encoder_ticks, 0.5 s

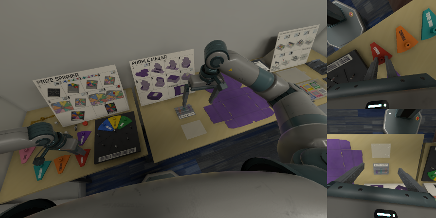R joints 53 46 -50 130 -103 115 -108, 462 -242 1019, 0 0 -100, 0 100 0, 128. L joints 80 73 -123 126 59 -59 50, 372 405 826, 0 0 -100, 23 97 0, 25. Torso joints 805. Base. Camera 124 -11 1518, 55 -9 -83, -17 -99 0
2649,2567,1484,3527,877,3352,825,128,2957,2874,645,3479,2720,1382,2612,25,805,0,0,2048

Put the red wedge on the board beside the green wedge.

2649,2566,1484,3527,877,3352,825,128,2943,2867,645,3466,2712,1394,2615,0,805,0,0,2048
